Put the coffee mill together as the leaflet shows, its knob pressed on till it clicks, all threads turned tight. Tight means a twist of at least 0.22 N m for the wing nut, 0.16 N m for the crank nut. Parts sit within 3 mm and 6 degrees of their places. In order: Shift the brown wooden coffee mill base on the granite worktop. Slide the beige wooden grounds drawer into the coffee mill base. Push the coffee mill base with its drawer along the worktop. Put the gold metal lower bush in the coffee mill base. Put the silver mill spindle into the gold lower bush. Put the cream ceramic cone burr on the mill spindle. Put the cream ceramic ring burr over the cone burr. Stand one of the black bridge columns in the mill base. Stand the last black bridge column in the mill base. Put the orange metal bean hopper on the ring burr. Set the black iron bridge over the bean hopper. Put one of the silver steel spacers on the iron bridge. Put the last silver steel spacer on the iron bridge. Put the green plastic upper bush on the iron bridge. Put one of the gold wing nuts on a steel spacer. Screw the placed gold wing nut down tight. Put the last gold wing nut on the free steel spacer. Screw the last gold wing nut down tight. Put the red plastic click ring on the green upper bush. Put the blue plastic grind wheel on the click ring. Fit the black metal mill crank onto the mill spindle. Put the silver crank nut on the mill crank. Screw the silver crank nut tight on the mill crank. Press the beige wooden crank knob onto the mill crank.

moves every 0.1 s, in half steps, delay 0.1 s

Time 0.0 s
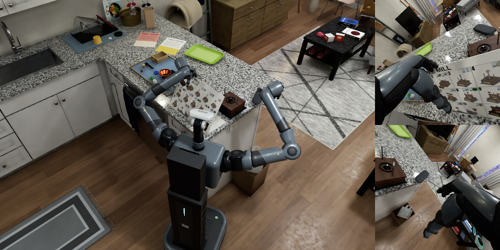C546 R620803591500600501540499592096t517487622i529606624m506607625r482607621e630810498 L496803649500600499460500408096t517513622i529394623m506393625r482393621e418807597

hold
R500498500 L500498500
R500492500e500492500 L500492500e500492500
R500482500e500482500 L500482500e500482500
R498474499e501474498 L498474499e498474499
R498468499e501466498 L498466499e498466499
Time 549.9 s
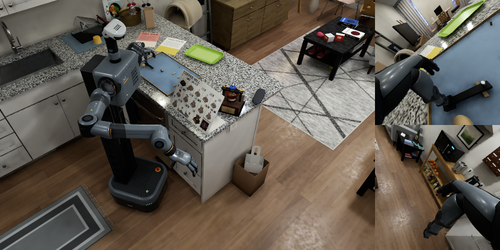C546 R487796464501600500597499474096t516487622i529606623m506607624r482607621e375746490 L405863813511599513432517429076t517499624i528407625m506407625r487460566e367807705

L491510508
L487510513
L485510516t498500499
L485508516t497500499
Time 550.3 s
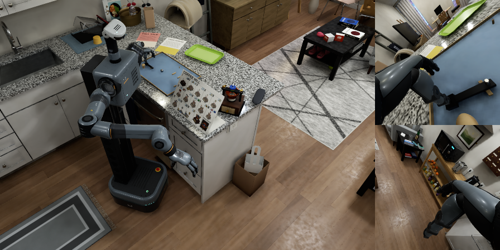C546 R487796464501600500597499474096t516487622i529606623m506607624r482607621e375746490 L403863815511599513432517429076t519500624i528407625m506407625r487460566e368806707

L485508516
L486508514t496500500
L487508513
L493502512t499500500
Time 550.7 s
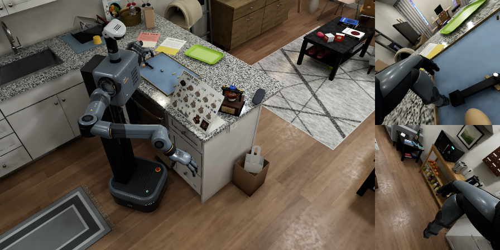C546 R487796465501600500597499474096t516487622i529606623m506607624r482607621e375746490 L400865818511599513432517429076t516500623i528407625m506407625r487460566e369805709

Lt501500500
hold
hold
hold
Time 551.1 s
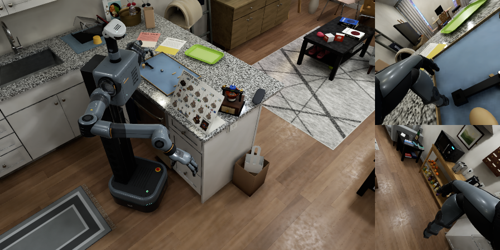C546 R487795465501600500597499474096t516487622i529606623m506607624r482607621e375746490 L400864819512598513432518429076t516500623i528407625m506407625r487460566e369804711

L499490502
L500476500
L502462494
L509456486
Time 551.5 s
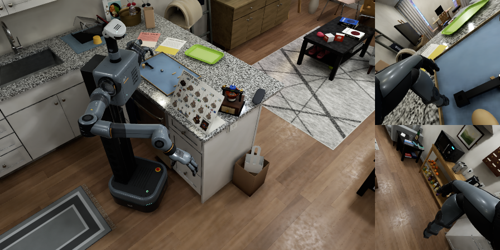C546 R487795465501600500597499474096t516487622i529606623m506607624r482607621e375746490 L400861819511598513432518429076t516500623i528407625m506407625r487460566e368804710

L518468478
L523486472
L520502478
L512512489
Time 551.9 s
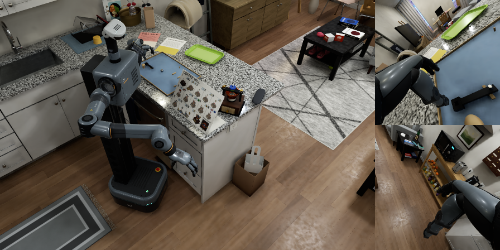C546 R487796465501600500597499474096t516487622i529606623m506607624r482607621e375746490 L404855814512598513432518429076t516500623i528407625m506407625r487460566e364804706

L504512495
hold
hold
hold
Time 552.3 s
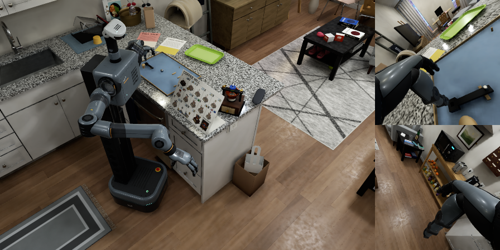C546 R487795465501600500597499474096t516487622i529606623m506607624r482607621e375746490 L404857813512598513432518429076t516500623i528407625m506407625r487460566e364805704

L502520501
L502538504
L500532503
L500518500
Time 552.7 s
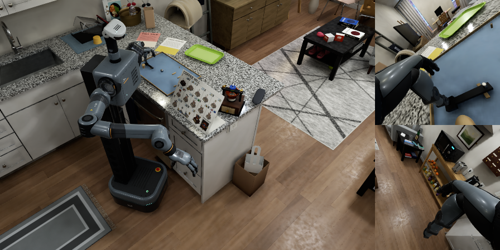C546 R487795465501600500597499474096t516487622i529606623m506607624r482607621e375746490 L405862813512598513432518429076t516500623i528407625m506407625r487460566e366806705

L500512500
L498510499
hold
L500508500
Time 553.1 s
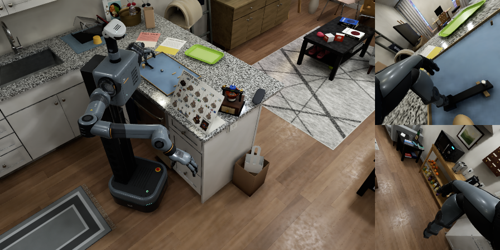C546 R487796464501600500597499474096t516487622i529606623m506607624r482607621e375746490 L405863813512598513432518429076t516499623i528407625m506407625r487460566e367807705

hold
hold
L497508500t501500501
L495508503
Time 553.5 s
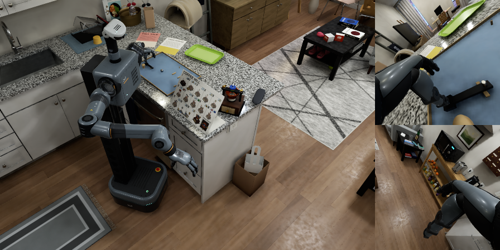C546 R487796465501600500597499474096t516487622i529606623m506607624r482607621e375746490 L405864813511598513432517429076t516500623i528407625m506407625r487460566e367807705

L491510508
L488510511
L486510514
L483510517t497500499
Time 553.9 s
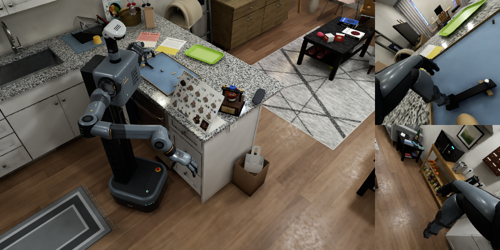C546 R487796464501600500597499474096t516487622i529606623m506607624r482607621e375746490 L403863815511599513432517429076t519500624i528407625m506407625r487460566e367806707

L483510517t497499499
L485510516t496499499
L487510513t496499500
L494504511t499500500
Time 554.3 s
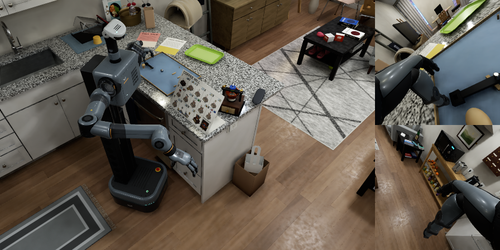C546 R487796465501600500597499474096t516487622i529606623m506607624r482607621e375746490 L400865818511599512432517429076t516499623i528407625m506407625r487460566e368804710

hold
Lt501500500
hold
R498500499 L500500500
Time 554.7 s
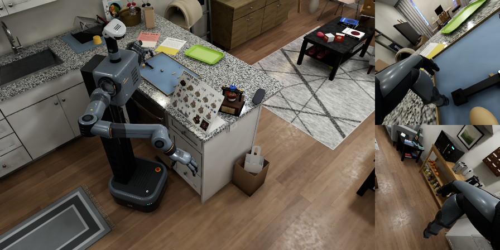C546 R487795465501600500597499474096t516487622i529606623m506607624r482607621e375746490 L399865819512598513432518429076t516500623i528407625m506407625r487460566e369804711

L502498501
L502488501
R502500501 L498476499
L502462494
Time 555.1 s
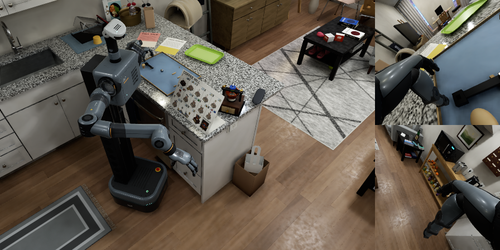C546 R487795465501600500597499474096t516487622i529606623m506607624r482607621e375746490 L400863819512598513432518429076t517500623i528407625m506407625r487460566e368804711

L507456488
L516468480
L523486472
L520502478
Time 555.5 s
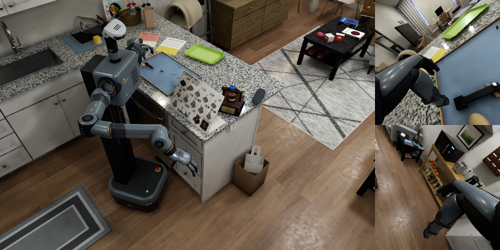C546 R487795465501600500597499474096t516487622i529606623m506607624r482607621e375746490 L402855816512598513432518429076t517500623i528407625m506407625r487460566e365803707

L512510489
L504510495
hold
hold
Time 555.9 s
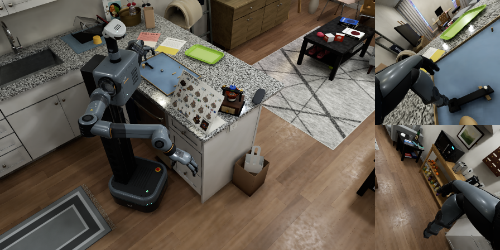C546 R487795465501600500597499474096t516487622i529606623m506607624r482607621e375746490 L404857813512598513432518429076t517500623i528407625m506407625r487460566e364805704

hold
L502520501
L502538501
L502532501
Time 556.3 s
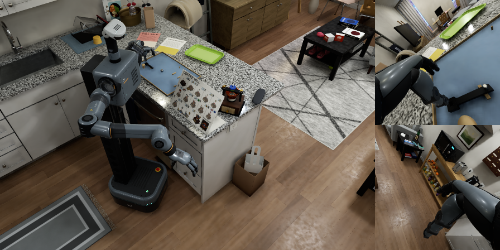C546 R487795465501600500597499474096t516487622i529606623m506607624r482607621e375746490 L405860813512598513432518429076t517500623i528407625m506407625r487460566e365805705

L500518503
L500512500
L498510499
L500508497
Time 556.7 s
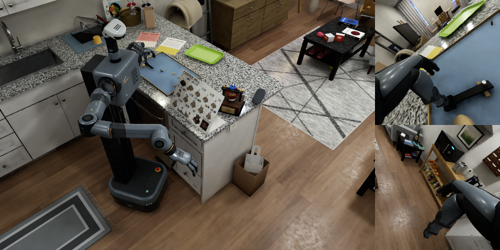C546 R487795465501600500597499474096t516487622i529606623m506607624r482607621e375746490 L405863814512598513432518429076t517499623i528407625m506407625r487460566e366806705

hold
hold
hold
L499508502t501501500
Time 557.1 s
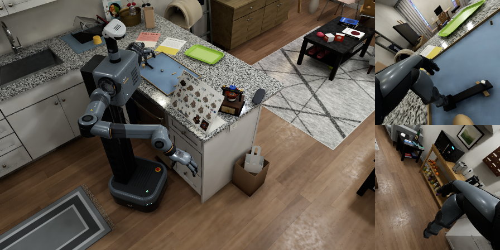C546 R487796465501600500597499474096t516487622i529606623m506607624r482607621e375746490 L405864813511598513432517429075t516499623i528407625m506407625r487460566e366806705

L496508505
L491508508t501501501
L487508513
L486508514
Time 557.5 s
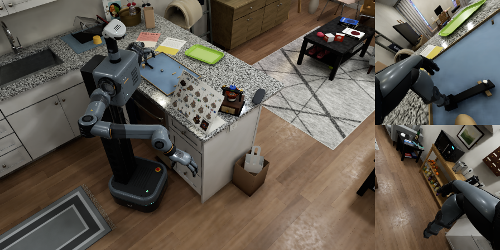C546 R487796464501600500597499474096t516487622i529606623m506607624r482607621e375746490 L404863814511599513432517429076t519500624i528407625m506407625r487460566e367806706

L485510516
L485510516t497500500
L485510516t496499499
L487510513
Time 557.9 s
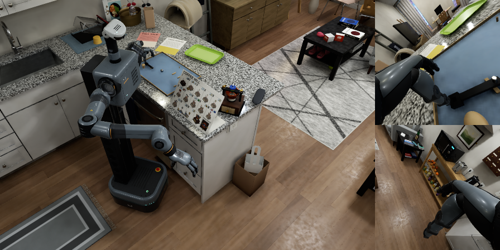C546 R487796464501600500597499474096t516487622i529606623m506607624r482607621e375746490 L401863817511599512432517429077t520501624i528407625m506407625r487460566e368804709

L491508511
L497500507
Lt501500500
hold
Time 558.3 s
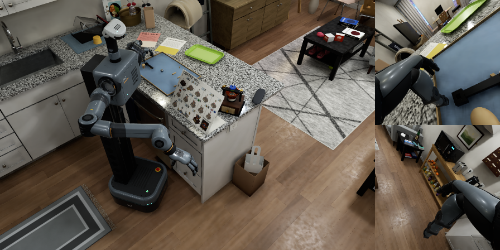C546 R487795465501600500597499474096t516487622i529606623m506607624r482607621e375746490 L399865820512598513432517429076t516500623i528407625m506407625r487460566e369803711

hold
R497500500 L500488500
L501476498
L504464495
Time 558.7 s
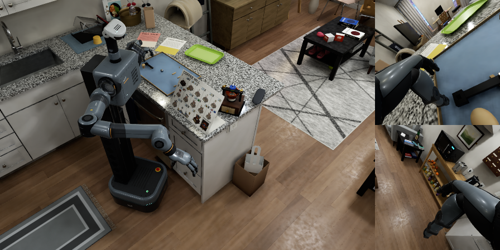C546 R487795465501600500597499474096t516487622i529606623m506607624r482607621e375746490 L400863819512598513432518429076t517500623i528407625m506407625r487460566e368803711

R501500498 L507456488
L516466477
L522486469
L518502478
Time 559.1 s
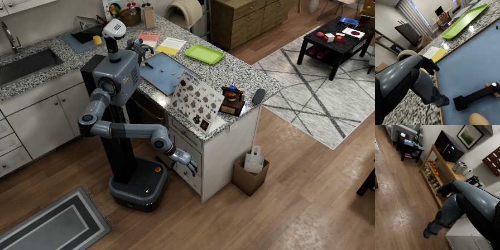C546 R487795465501600500597499474096t516487622i529606623m506607624r482607621e375746490 L402855815512598513432518429076t517500623i528407625m506407625r487460566e364803707

R500500503 L510510490
L505510497
hold
hold
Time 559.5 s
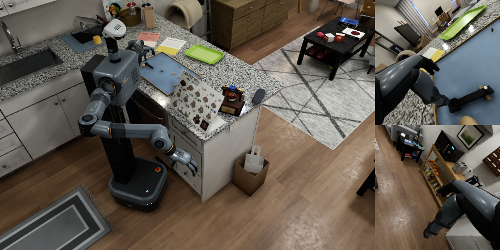C546 R487795465501600500597499474096t516487622i529606623m506607624r482607621e375746490 L404857813512598513432518429076t517500623i528407625m506407625r487460566e363805705

hold
L500520500
L500540500
L502534501
L500518503
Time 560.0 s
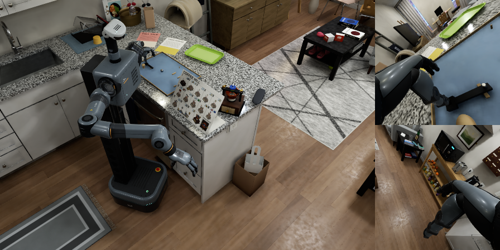C546 R487796465501600500597499474096t516487622i529606623m506607624r482607621e375746490 L404861813512598513432518429076t517500623i528407625m506407625r487460566e365805705

L499512502
L498510499
hold
L500510500
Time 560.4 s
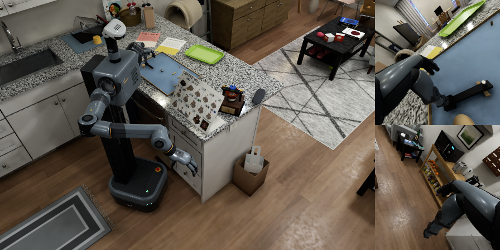C546 R487796465501600500597499474096t516487622i529606623m506607624r482607621e375746490 L404863813512598513432518429076t517499623i528407625m506407625r487460566e366806705

hold
hold
L499510502
L496510505
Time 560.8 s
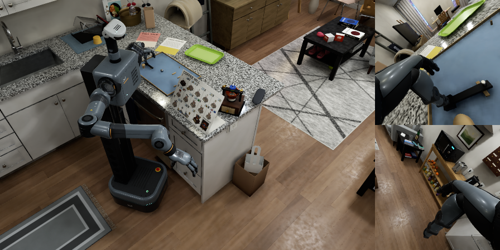C546 R487796465501600500597499474096t516487622i529606623m506607624r482607621e375746490 L404863813511599513432517429076t517499623i528407625m506407625r487460566e366806706

L491510508
L487508513
L486508514t497500500
L486508514
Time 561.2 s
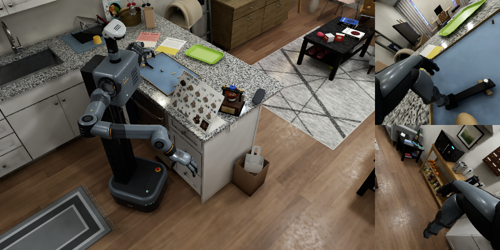C546 R487796464501600500597499474096t516487622i529606623m506607624r482607621e375746490 L403863815511599513432517429076t519500623i528407625m506407625r487460566e367805707

L485508516
L486508514t496500501
L487510513
L493502512t500499500
